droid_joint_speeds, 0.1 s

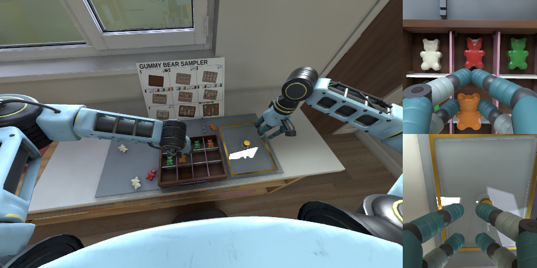R joints 63 75 -64 123 84 -94 -43, 394 -295 159, 0 0 -100, 0 100 0, 11, tips 19 -13 131, 19 14 131, -19 14 131, -19 -14 131. L joints 90 27 -109 121 -118 77 11, 398 44 87, 31 1 -95, 1 -100 -1, 0, tips 18 8 131, 19 -5 131, -19 -18 131, -19 16 131. Torso joints 705. Base. Camera 124 -10 594, 56 -6 -83, -11 -99 0

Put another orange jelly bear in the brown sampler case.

[0.00, 0.00, 0.00, 0.00, 0.00, 0.00, -0.01, 0.90, 0.000, 0.000, 0.000, 0.000, 0.000, 0.000, 0.000, 0.000, 0.000, 0.000, 0.000, 0.000, -0.01, 0.00, 0.01, 0.00, 0.00, 0.01, -0.01, 1.00, 0.000, 0.000, 0.000, 0.000, 0.000, 0.000, 0.000, 0.000, 0.000, 0.000, 0.000, 0.000, 0.000, 0.000, 0.000, 0.00]
